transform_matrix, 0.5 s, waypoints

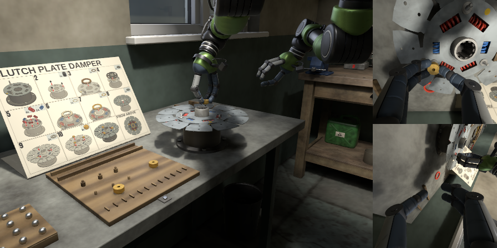R 430 -447 158, 50 70 -52, -2 61 79, 26, tips 0 -23 146, 12 21 147, -12 21 147. L 497 -172 122, 0 0 -100, 11 99 0, 14, tips 0 16 144, 12 -15 146, -12 -16 146. Base. Camera -85 558 347, 64 -70 -32, -74 -67 -1
right matrix: -0.867 -0.021 0.498 0.430 0.384 0.607 0.695 -0.447 -0.317 0.794 -0.519 0.158; gripper: 0.026; thumb: 0.000 -0.023 0.146; index: 0.012 0.021 0.147; middle: -0.012 0.021 0.147
left matrix: -0.994 0.110 0.002 0.497 0.110 0.994 -0.002 -0.172 -0.003 -0.002 -1.000 0.122; gripper: 0.014; thumb: 0.000 0.016 0.144; index: 0.012 -0.015 0.146; middle: -0.012 -0.016 0.146
base: 0.000 0.000 0.000

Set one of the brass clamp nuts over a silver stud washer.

right middle: -0.012 0.020 0.146
left matrix: -0.994 0.110 0.002 0.496 0.110 0.994 -0.002 -0.172 -0.002 -0.002 -1.000 0.109; gripper: 0.000; thumb: 0.000 0.006 0.141; index: 0.012 -0.007 0.143; middle: -0.012 -0.006 0.143
